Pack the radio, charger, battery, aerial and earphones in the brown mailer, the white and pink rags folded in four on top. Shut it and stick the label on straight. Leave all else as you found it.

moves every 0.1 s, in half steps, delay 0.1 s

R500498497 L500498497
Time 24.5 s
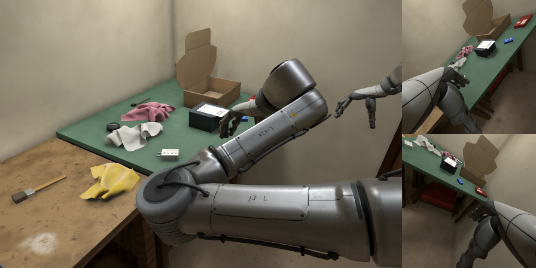C530 R647604473500600500435500576104t509490633i525612635m507613635r489613631e747528431 L535592410500600500565500424104t509510633i525388635m507387635r489387631e493579336

R500496497 L500496497
R500488497e497490503 L500490497e500492500
R500480497e497480503 L500482497e500482500
R500472497e496470504 L500472497e501474499
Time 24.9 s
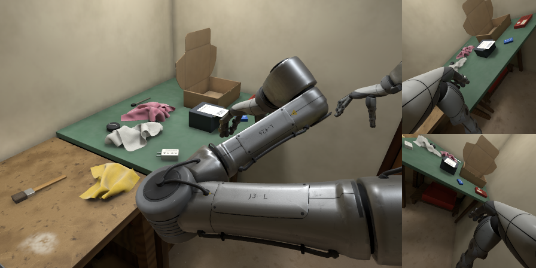C530 R647603473500600500435500576104t509490633i525612635m507613635r489613631e747527431 L535590410500600500565500424104t509510633i525388635m507387635r489387631e493578336

R500464497e496462504 L500464497e501468499
R500456497e497454503 L500458497e500460500
R500450497e499458501 L500452497e499454501
R500442497e500458500 L500444497e499450504
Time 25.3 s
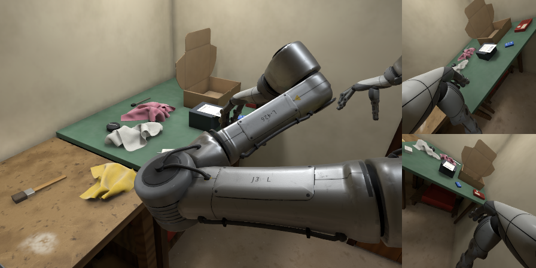C530 R647593473500600500435500576104t509490633i525612635m507613635r489613631e747517431 L535581410500600500565500424104t509510633i525388635m507387635r489387631e493568336

R500446497e500456500 L500446497e500452503
R500456497e497456503 L499454496e500458500
R500458497e497458503 L499458496e500460500
R500460497e497458503 L500462497e500462500
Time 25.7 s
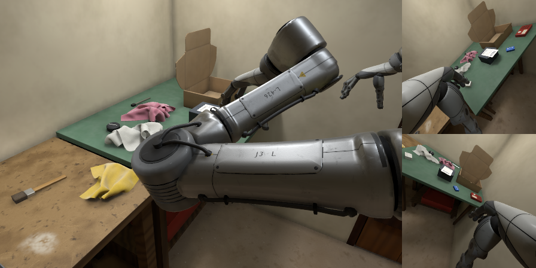C530 R647584473500600500435500576104t509490633i525612635m507613635r489613631e747510430 L535571410500600500565500424104t509510633i525388635m507387635r489387631e493561336

R500460497e496458504 L500464497e501462499
R500456497e497456503 L500456497e500458500
R500454497e497456503 L500454497e500458500
R500456497e497456503 L500456497e500458500
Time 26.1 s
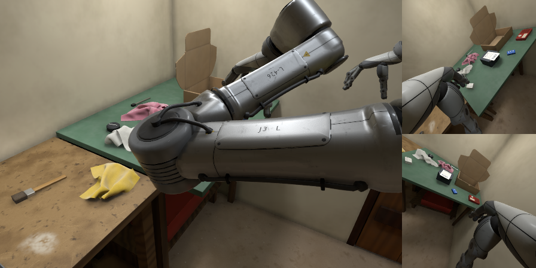C530 R647574473500600500435500576104t509490633i525612635m507613635r489613631e747499430 L535561410500600500565500424104t509510633i525388635m507387635r489387631e493549336

R500458497e496456504 L500460497e500460500
R499460496e496458504 L500462497e501462499
R499456496e496456504 L500458497e500460500
R500454497e497456503 L499454496e500458500
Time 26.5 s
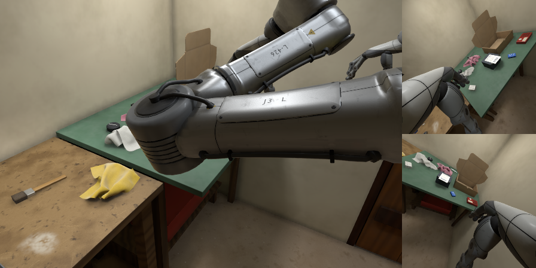C530 R647565473500600500435500576104t509490633i525612635m507613635r489613631e747490430 L535552410500600500565500424104t509510633i525388635m507387635r489387631e493540336

R500458497e497456503 L500456494e500460500
R500460497e496458504 L501462496e500462500
R500460497e497460503 L500462497e500462500
R500460497e497460503 L500460497e500462500
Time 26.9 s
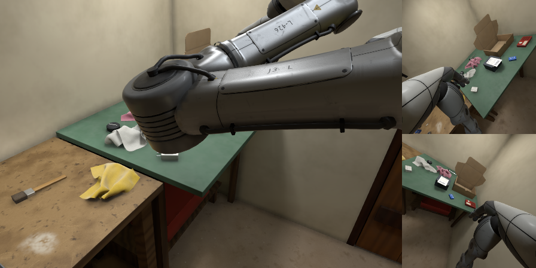C530 R647556473500600500435500576104t509490633i525612635m507613635r489613631e747481430 L535543410500600500565500424104t509510633i525388635m507387635r489387631e493532336

R500460497e497460503 L500460497e500462500
R500460497e497460503 L500460497e500462500
R501460496e497462503 L499462496e501464499
R501458496e497458503 L499458496e501460499
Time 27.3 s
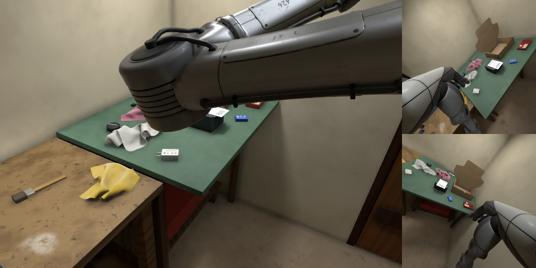C530 R647548473500600500435500576104t509490633i525612635m507613635r489613631e747473430 L535535410500600500565500424104t509510633i525388635m507387635r489387631e493523336

R499454496e496454504 L501456496e500456500
R499454496e496454504 L501456496e500458500
R500458497e496456504 L500460497e500460500
R500464497e494456506 L500464497e500464497
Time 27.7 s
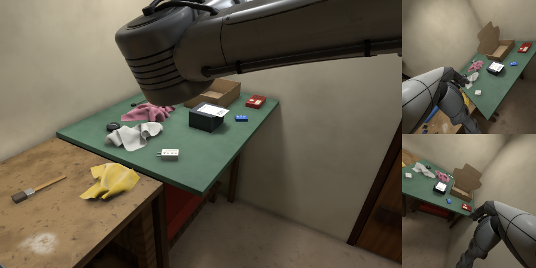C530 R647538473500600500435500576104t509490633i525612635m507613635r489613631e747463430 L535526410500600500565500424104t509510633i525388635m507387635r489387631e493514336

R500472497e493458507 L500472497e501470496
R500482497e494472506 L500482497e500480497
R500490497e496488504 L499492496
hold
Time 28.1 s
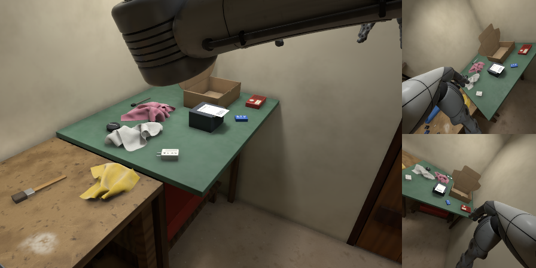C530 R647535473500600500435500576104t509490633i525612635m507613635r489613631e746458431 L535522410500600500565500424104t509510633i525388635m507387635r489387631e493509335

hold
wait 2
R503500497
R506504497501502499500
R511510497501504499500
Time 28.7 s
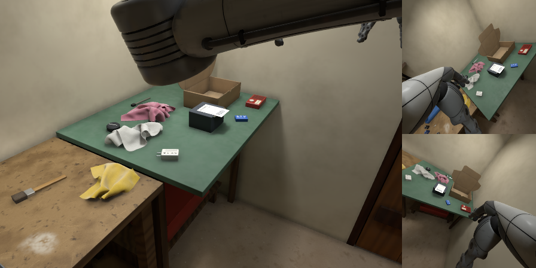C530 R648535473500600500435500576104t509490633i525612635m507613635r489613631e747458431 L535522410500600500565500424104t509510633i525388635m507387635r489387631e493509335

R516514498501506499500e504514499
R518518498500508497500e506520500
R518522498500508497500e503518503
R520528497499508499500e506518500
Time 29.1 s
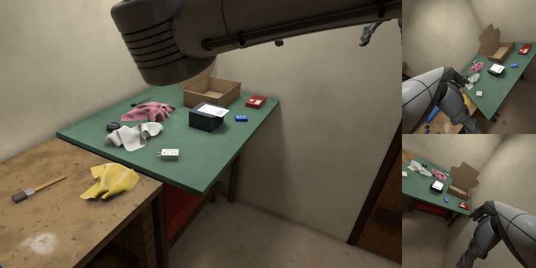C530 R651539474502600500439501579104t509490633i525612635m507613635r489613631e748462430 L535522410500600500565500424104t509510633i525388635m507387635r489387631e493509335

R521532496500510500500e508524497
R521538493500510497500e507528501
R518540490500510497500e504530504
R515544487499510499500e504532504 L500498497
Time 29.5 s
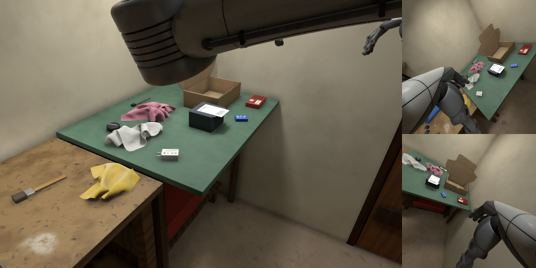C530 R655546473503600500444502583104t509490633i525612635m507613635r489613631e750466429 L535522410500600500565500424104t509510633i525388635m507387635r489387631e493509335

R510548482499510499500e500538508
R505550477499508499500e499542510
R500552475499506501500e493546510
R493552470499504501500e492546514
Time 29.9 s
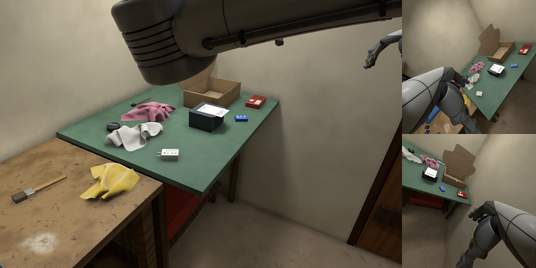C530 R658557470504600498451503587104t509490633i525612635m507613635r489613631e751475430 L535522410500600500565500424104t509510633i525388635m507387635r489387631e493509336

R487552465497504500500e489548517 Le500502500
R481552462496502501500e483550520
R476550459e479546524
R471544455497498503500e473542527
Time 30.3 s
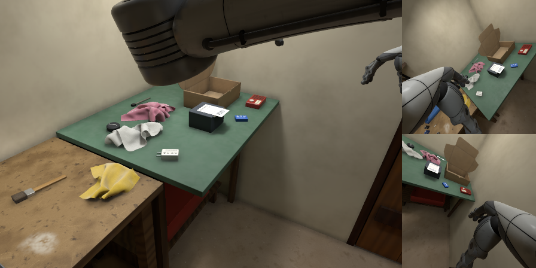C530 R654571463503600497453504588104t509490633i525612635m507613635r489613631e747489435 L535522410500600500565500424104t509510633i525388635m507387635r489387631e493509336

R469540452497494503500e471540527
R467538451499494501500e471538530
R466532452499492501500e466534531
R467528454499492501500e465528533
